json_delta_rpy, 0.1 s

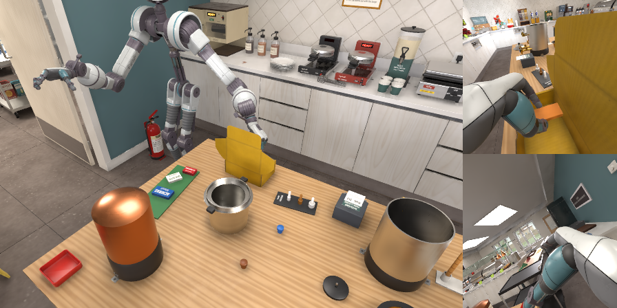R 866 148 478, 41 87 -27, 89 -31 34, 119, tips 21 -14 152, 30 130 154, 6 130 155. L 341 960 127, 40 2 -92, 6 -100 0, 17, tips 22 -32 153, 23 -82 155, 9 -56 79. Base. Camera 1383 1617 1000, -64 -50 -58, -61 79 0

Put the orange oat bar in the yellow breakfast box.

{"left": {"position": {"x": 0.7, "y": -0.5, "z": -3.8}, "grip": 0.01}}
